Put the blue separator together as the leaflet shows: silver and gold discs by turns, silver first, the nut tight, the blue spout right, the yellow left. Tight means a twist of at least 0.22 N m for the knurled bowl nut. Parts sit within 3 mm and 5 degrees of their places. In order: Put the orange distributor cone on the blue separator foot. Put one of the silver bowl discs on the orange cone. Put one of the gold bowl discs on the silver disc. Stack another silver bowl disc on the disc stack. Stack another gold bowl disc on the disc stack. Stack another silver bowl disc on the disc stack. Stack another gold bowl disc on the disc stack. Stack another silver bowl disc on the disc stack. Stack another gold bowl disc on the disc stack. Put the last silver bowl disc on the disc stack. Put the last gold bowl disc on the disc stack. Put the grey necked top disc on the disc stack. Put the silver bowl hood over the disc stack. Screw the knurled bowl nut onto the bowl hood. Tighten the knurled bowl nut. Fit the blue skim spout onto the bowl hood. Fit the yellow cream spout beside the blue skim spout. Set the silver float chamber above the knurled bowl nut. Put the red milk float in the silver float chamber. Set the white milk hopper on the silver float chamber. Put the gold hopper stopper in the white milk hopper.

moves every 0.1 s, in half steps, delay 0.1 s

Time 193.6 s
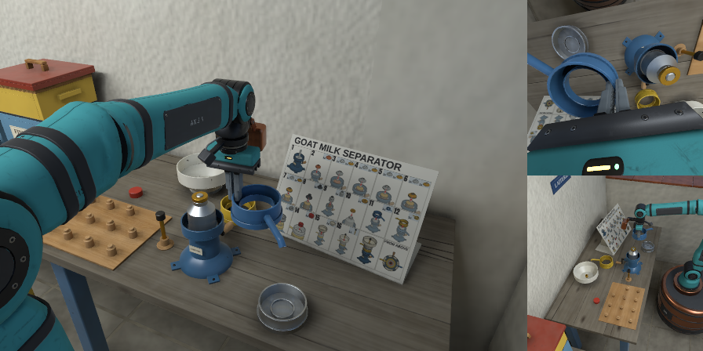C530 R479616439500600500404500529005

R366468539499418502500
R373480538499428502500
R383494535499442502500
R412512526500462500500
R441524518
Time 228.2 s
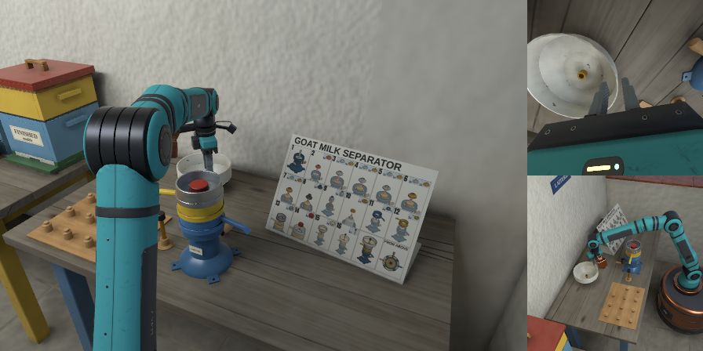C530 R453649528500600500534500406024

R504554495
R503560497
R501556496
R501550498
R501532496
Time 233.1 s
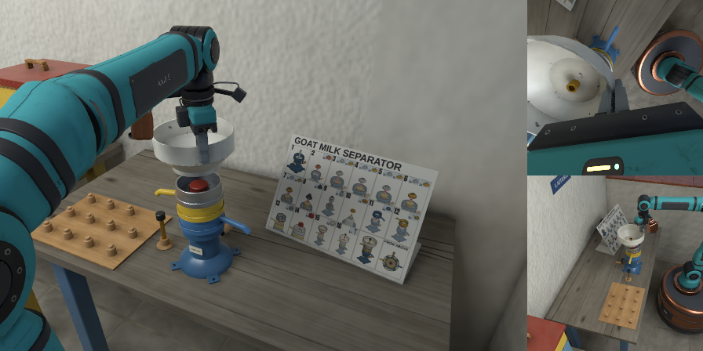C530 R467593434500600499534499406003

R503526475
R500514489
hold
hold
R499496497504500501500
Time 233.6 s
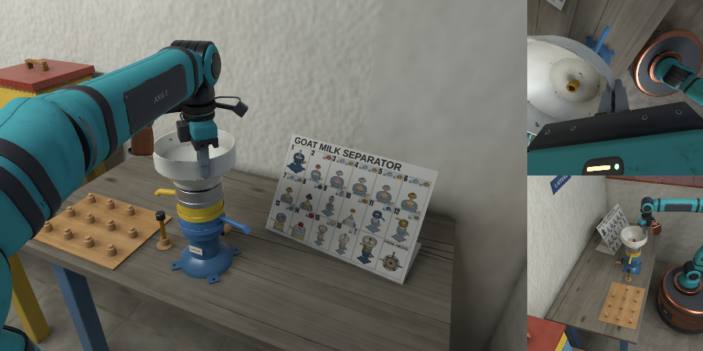C530 R467597431500600499534499406003

hold
hold
R500502500504500501500
R500508500
R500514500
R500514500
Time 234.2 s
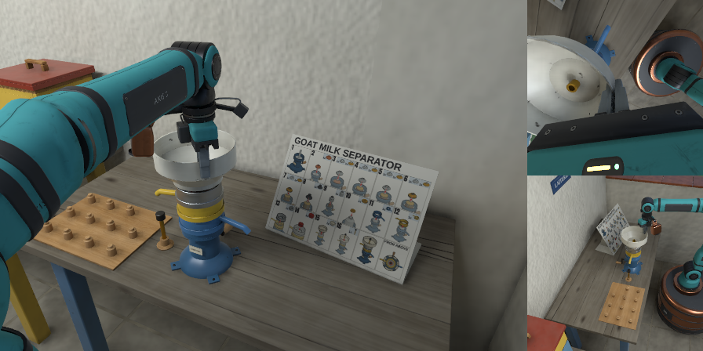C530 R467598431500600500534500406003

R500514500
R498512499
R499508497
R499502497
hold
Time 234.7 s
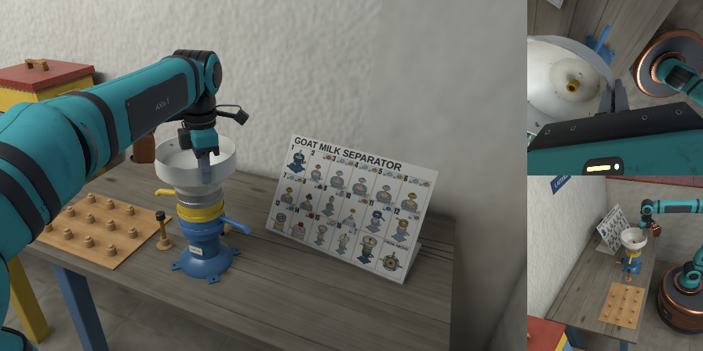C530 R467601431500600500534500406003

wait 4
R498498499
hold
hold
R498500499500500500511
hold
hold
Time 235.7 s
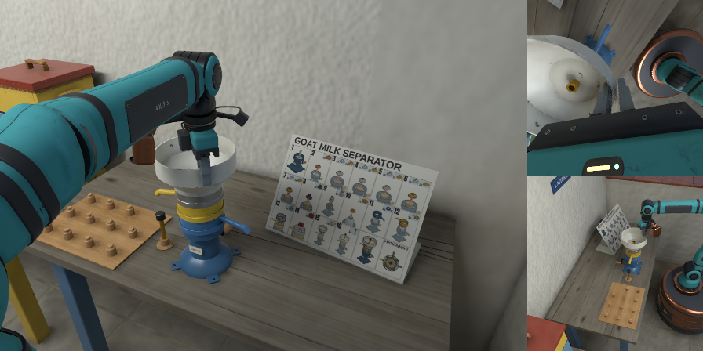C530 R467602431500600500534500406014

hold
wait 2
R501474498
R499450497
R498422499
R490406503501502498500
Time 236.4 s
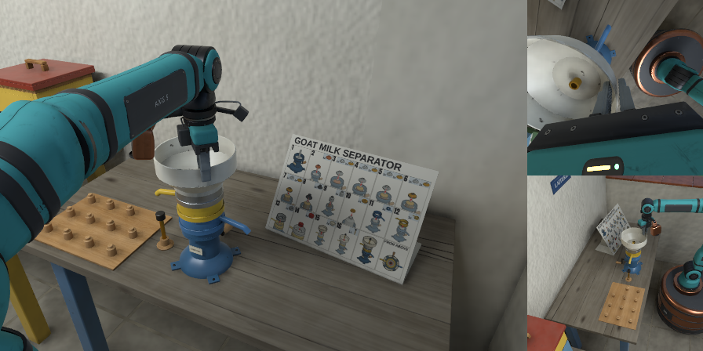C530 R467596431500600500534500406014

R473404513503506493500
R451412526503510486532
R422434540505512483500
R401460553506514481500
R388488561506516479500
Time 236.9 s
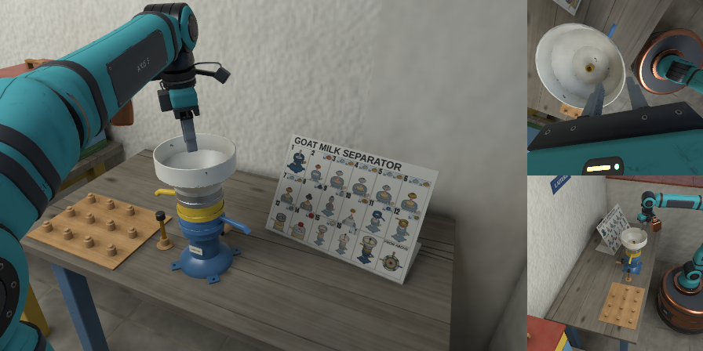C530 R458581436507600502529500404046

R384510564506516479500
R384528564506516479500
R387540563506516479500
R391554562504516478500
R396564562504516478500
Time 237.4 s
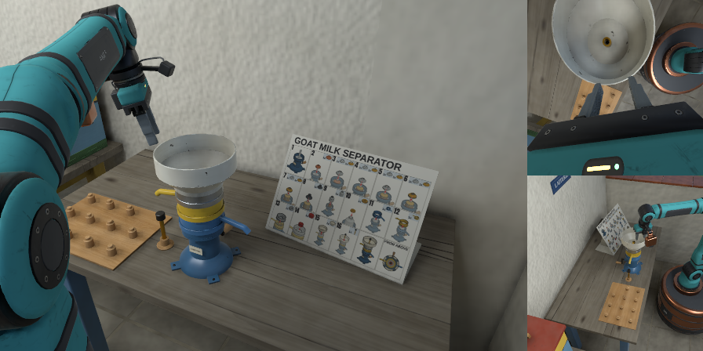C530 R433585450525597504517500401046

R401574560504516478500
R408580558504516478500
R418590554502516479500
R431600550502516479500
R446610545502516479500
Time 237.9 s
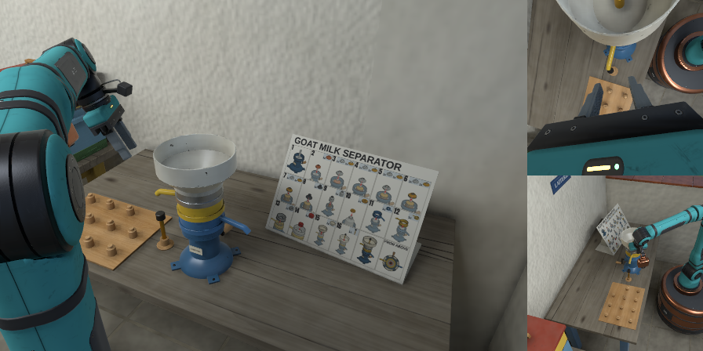C530 R415603462540591501505500400046

R463618539503516477500
R487624532500516478500
R509626521500516478500
R530614512500512485500
R540598503500508489500
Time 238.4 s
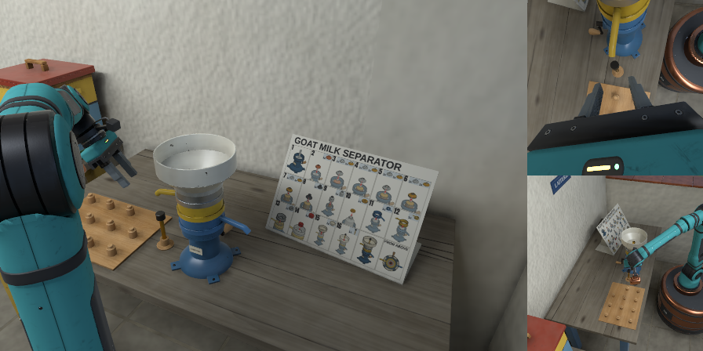C530 R412628469554584496493500400046

R545582496
R543568494
R539556494
R533544494
R521528495
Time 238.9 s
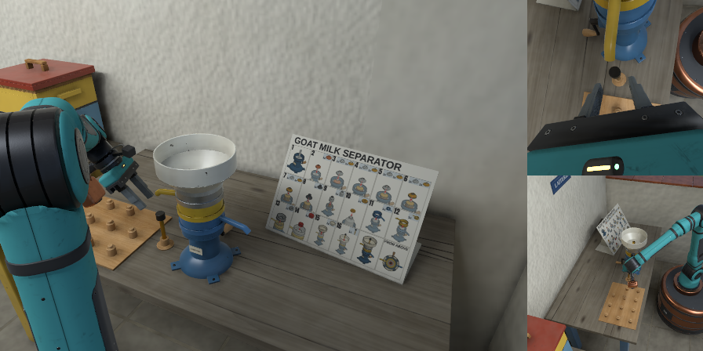C530 R420642469556583495491500400046

hold
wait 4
R503498499
R503496497
hold
hold
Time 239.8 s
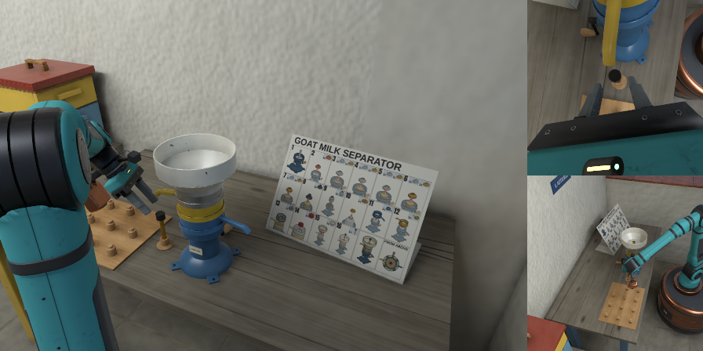C530 R422644468556583495491500400046

hold
R501498498
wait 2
R510510497
R519524497
R526536495
R527538496
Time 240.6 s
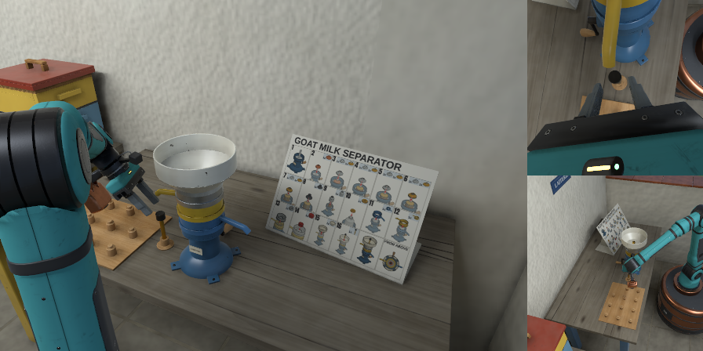C530 R424647468556583495491500400046

R526536495
R524530494
R515520495
hold
hold
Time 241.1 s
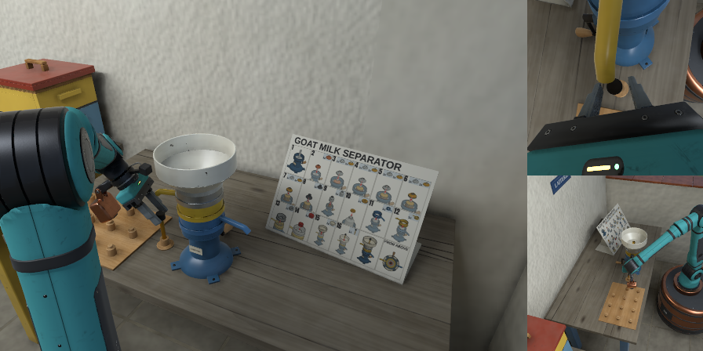C530 R428653468556583495491500400046

R501498498500500500460
R501498498500500500460
R501498498500500500460
hold
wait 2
R501498498500500500467
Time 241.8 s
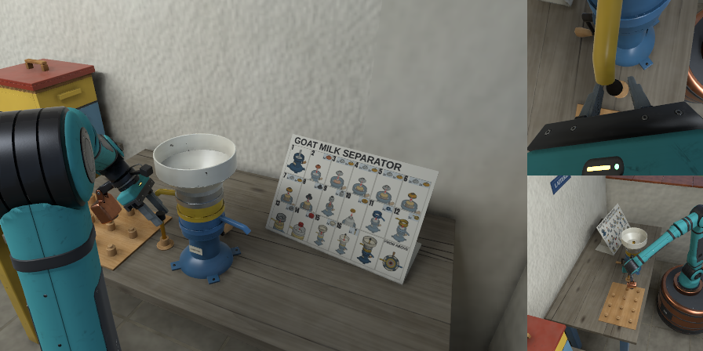C530 R428654468556583495491500400033

hold
hold
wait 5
R501474498
R501454498
R493442502
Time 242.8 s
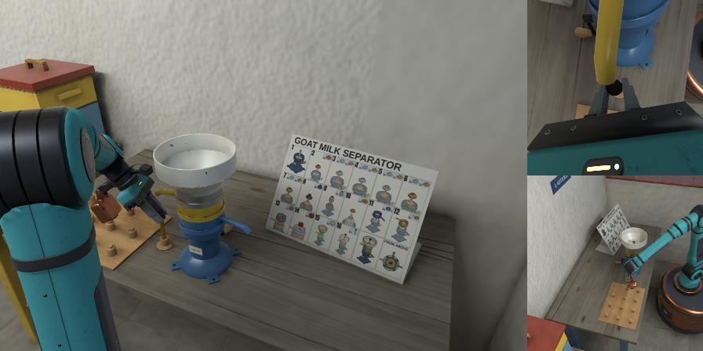C530 R428652468556583495492500400024

R480446507
R458456518500498500500
R443458525500496500500
R445438525500494500500
R458412520500494500500
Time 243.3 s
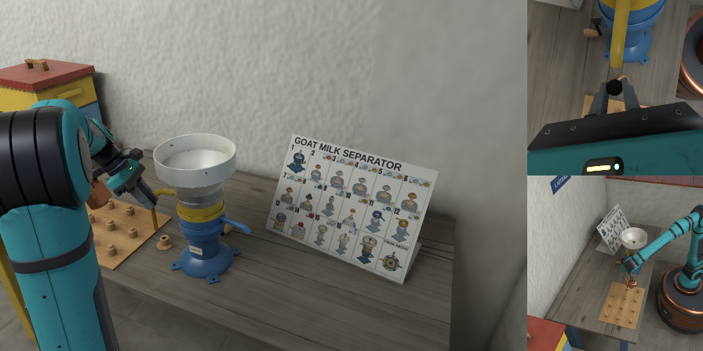C530 R420641472556583496493500400024

R477384510500492500500
R490366503502492501500
R498356499502492501500
R501352498501492498500
R501352498501492498500
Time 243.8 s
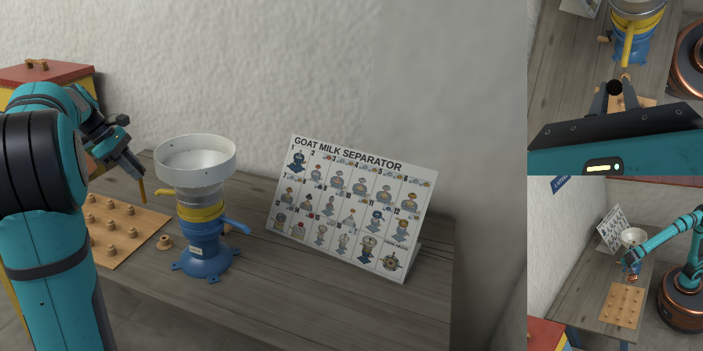C530 R417618473555583499498500400024

R503352499499490497500
R506352496500490500500
R511352494500490500500
R525356486500492500500
R540362479501492498500
